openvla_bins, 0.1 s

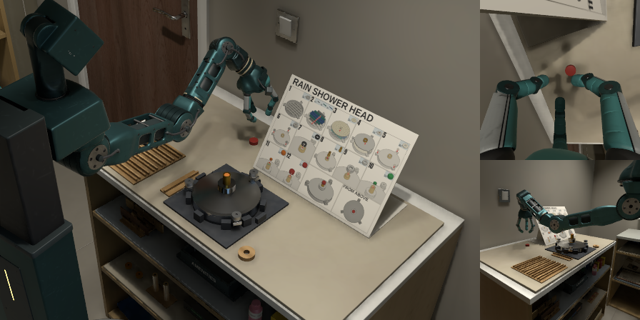R 56 -146 1910, 15 78 61, -99 12 10, 41, tips 0 -29 152, 25 15 152, -25 14 152. Base. Camera 1171, 3 -79 -61

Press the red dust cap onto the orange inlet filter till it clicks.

127 129 128 129 135 139 71 128 128 128 128 128 128 128 128 128 128 128 128
